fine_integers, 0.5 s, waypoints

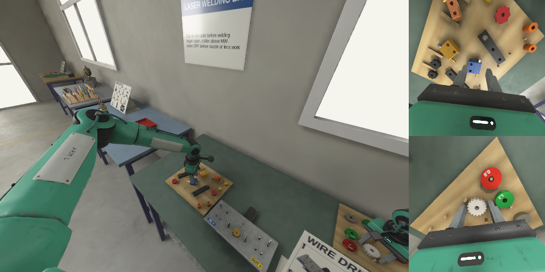R 526 -527 25, 0 0 -100, 84 54 0, 53. L 649 219 63, 0 0 -100, -100 3 0, 44. Base. Camera 142 22 688, 81 22 -55, 26 -96 0
52613,-52742,2461,15077,27524,9,5331,64887,21924,6348,21845,-22525,48,4379,0,0,0

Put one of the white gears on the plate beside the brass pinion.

52687,-52737,2420,15083,27537,16,3131,64908,21926,6314,21844,-22526,43,4379,4,15,0
